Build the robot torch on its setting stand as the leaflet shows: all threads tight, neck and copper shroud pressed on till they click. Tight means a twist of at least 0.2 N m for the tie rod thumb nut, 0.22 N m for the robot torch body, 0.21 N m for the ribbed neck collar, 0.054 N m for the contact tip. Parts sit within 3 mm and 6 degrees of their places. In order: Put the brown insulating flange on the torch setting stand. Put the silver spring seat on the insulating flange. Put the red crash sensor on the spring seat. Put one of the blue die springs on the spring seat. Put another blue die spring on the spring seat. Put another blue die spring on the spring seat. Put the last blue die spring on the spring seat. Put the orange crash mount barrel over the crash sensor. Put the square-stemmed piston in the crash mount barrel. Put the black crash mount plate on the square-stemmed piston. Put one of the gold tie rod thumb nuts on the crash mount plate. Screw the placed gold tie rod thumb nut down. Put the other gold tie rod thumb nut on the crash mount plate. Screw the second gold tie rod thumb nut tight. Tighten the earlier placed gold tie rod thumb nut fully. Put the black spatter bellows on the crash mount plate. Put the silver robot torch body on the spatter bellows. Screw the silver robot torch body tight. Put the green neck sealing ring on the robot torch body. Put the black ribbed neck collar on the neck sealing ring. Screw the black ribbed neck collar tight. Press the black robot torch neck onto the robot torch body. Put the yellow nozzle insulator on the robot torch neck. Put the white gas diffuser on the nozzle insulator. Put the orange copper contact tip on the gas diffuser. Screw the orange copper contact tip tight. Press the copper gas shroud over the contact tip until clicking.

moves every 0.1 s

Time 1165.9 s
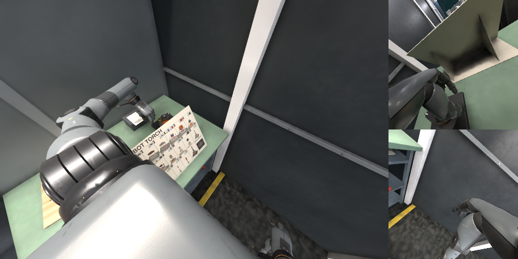C551 R577677244500600500564500577096t517487622i529606623m506607625r482607621e521603151 L429652386503600500408503538015t517475623i525432624m506456575r487459566e411577316 E540552

B437500500
B438500500
B442500499
B448500499
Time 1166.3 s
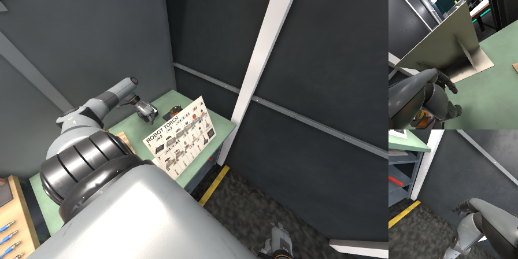C551 R577677244500600500564499577096t517487622i529606623m506607625r482607621e521603151 L430652387503600500408503538015t517475623i525432624m506456575r487459566e412577317 E540552

B457500499
B468500500
B481500500
hold
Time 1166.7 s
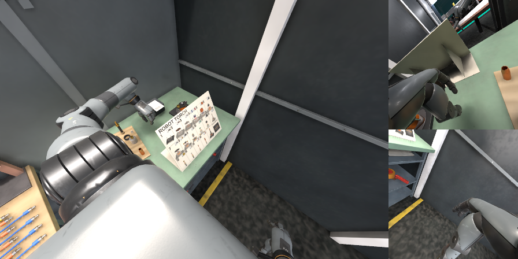C551 R577677244501600501564499577096t517487622i529606623m506607625r482607621e522603152 L430652387504600501408503538015t517475623i525432624m506456575r487459566e412577318 E540552

hold
hold
hold
hold
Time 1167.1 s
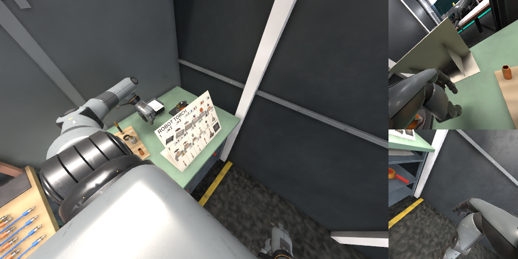C551 R577678243500600500564500577096t517487622i529606623m506607625r482607621e520603150 L429652386503600500408503538015t517475623i525432624m506456575r487459566e411577316 E540552

hold
hold
hold
hold
